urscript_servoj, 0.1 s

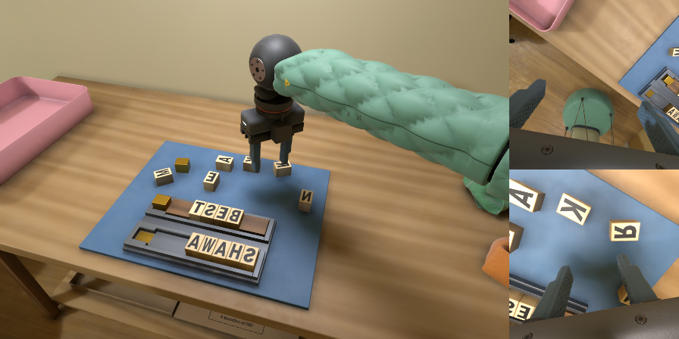R joints 37 46 -50 90 -124 86 17, 774 -365 878, 0 1 -100, 28 -96 -1, 54. L joints 72 38 -78 105 -104 94 -115, 754 114 1126, 0 0 -100, 0 -100 0, 110. Torso joints 896. Camera 271 -253 1305, 74 -12 -66, -15 -99 1
servoj([0.6483, 0.7959, -0.8810, 1.5722, -2.1614, 1.5079, 0.2880]) # right
rq_move(131) # right
servoj([1.2529, 0.6719, -1.3598, 1.8366, -1.8148, 1.6409, -2.0125]) # left
rq_move(0) # left
set_torso([0.896])

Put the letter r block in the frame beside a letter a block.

servoj([0.6640, 0.7765, -0.8562, 1.4797, -2.1715, 1.4961, 0.3694]) # right
servoj([1.2529, 0.6725, -1.3597, 1.8374, -1.8146, 1.6409, -2.0121]) # left
